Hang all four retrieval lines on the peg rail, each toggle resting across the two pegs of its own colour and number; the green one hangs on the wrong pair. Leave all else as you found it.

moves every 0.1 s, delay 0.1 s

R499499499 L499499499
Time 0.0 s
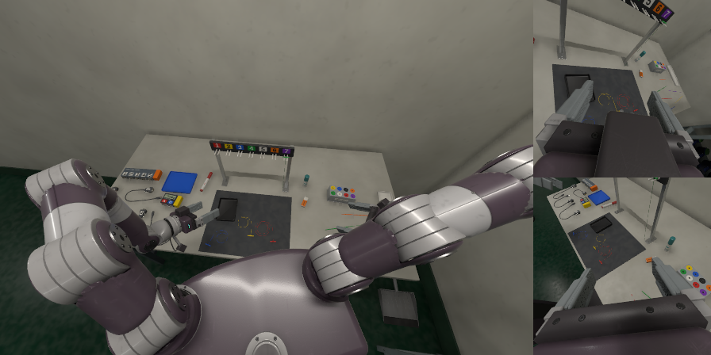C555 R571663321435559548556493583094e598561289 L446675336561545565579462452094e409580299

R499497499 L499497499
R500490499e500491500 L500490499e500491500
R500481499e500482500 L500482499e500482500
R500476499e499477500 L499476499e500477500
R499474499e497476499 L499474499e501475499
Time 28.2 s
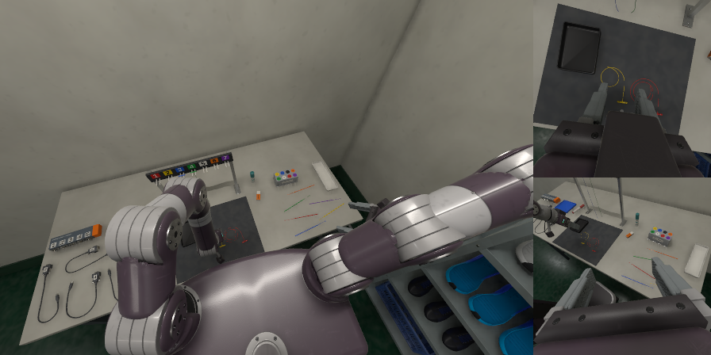C555 R570663321435559548556493583094e597561289 L441732326481586548593500537048e454614311

L514545483
L507543495
L501532503500500499500
L498520505
L498509503
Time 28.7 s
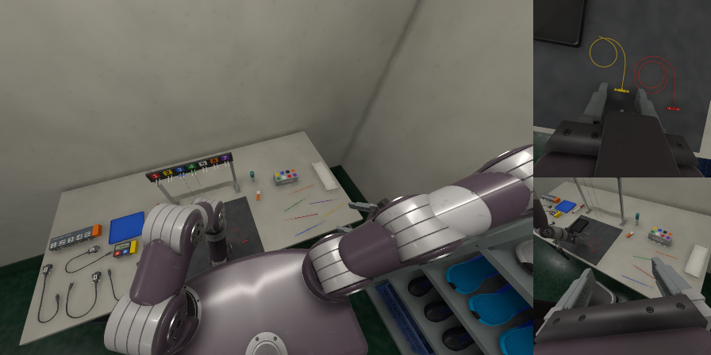C555 R570663321435559548556493583094e597561289 L445752323481587546593501538048e458633309

hold
hold
hold
hold
L499499500
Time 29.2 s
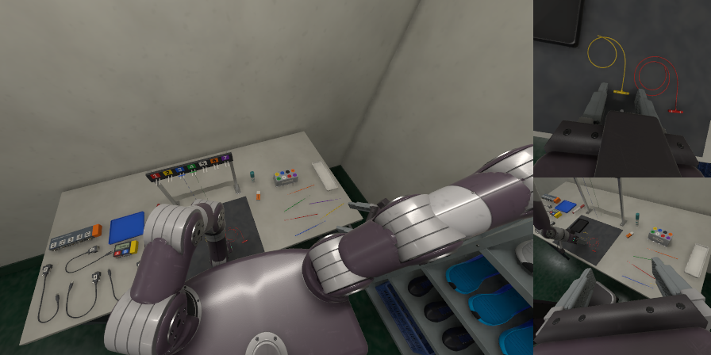C555 R570663321435559548556493583094e597561289 L445752324481587546593500537048e458634309

hold
L499500500
L499500500
hold
hold
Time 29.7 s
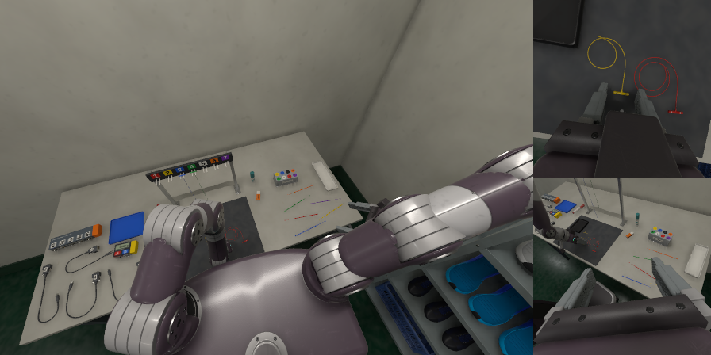C555 R570663321435559548556493583094e597561289 L445752324481587546593500537048e458634309

hold
hold
hold
hold
L499501501
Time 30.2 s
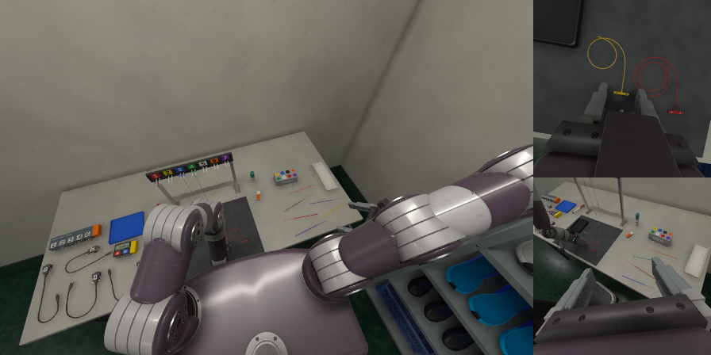C555 R570663321435559548556493583094e597561289 L445752324481587546593500537048e458634309

L499504502
L498506503500499499500
L498506504499499499500
L499506503
L499504501
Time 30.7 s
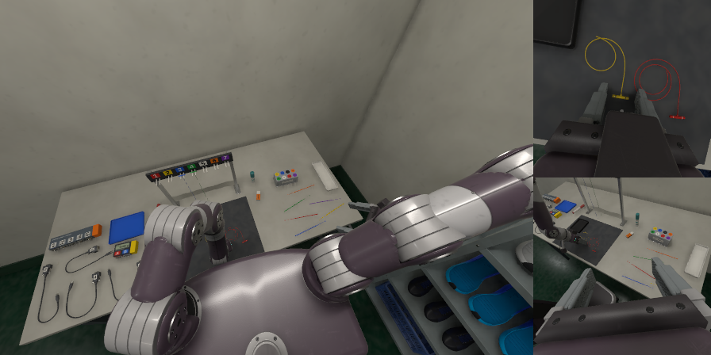C555 R570663321435559548556493583094e597561289 L445755326482587545592500538048e457636309

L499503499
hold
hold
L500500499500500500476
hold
